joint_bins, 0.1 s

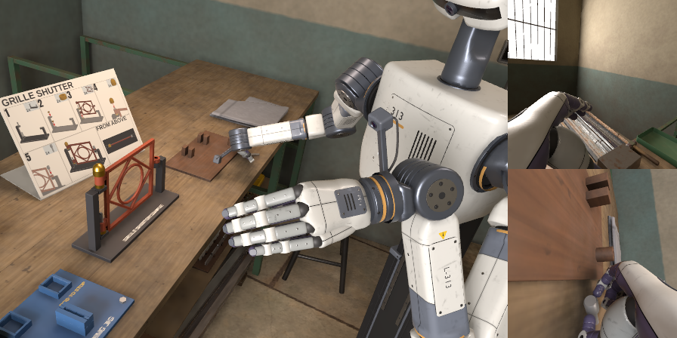R joints 139 144 -147 87 -6 -86 62, 40 -720 7, -65 -8 -76, -2 -99 12, 15, tips 17 26 106, 17 68 108, 6 43 74, -10 41 66, -22 39 60. L joints 38 20 -13 135 19 -87 65, 552 127 470, 57 -58 -58, -82 -38 -42, 96, tips 15 12 123, 21 -106 124, 4 -106 125, -13 -107 122, -28 -104 102. Torso joints 844. Camera 818 504 811, -48 -72 -51, -87 48 14

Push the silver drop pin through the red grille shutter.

128 128 128 128 128 128 128 30 128 128 128 128 127 128 128 128 128 128 128 128 128 128 128 128 128 128 128 128 128 128 255 128 128 128 128 128 128 128 128 128 128 128 128 128 128 128 128
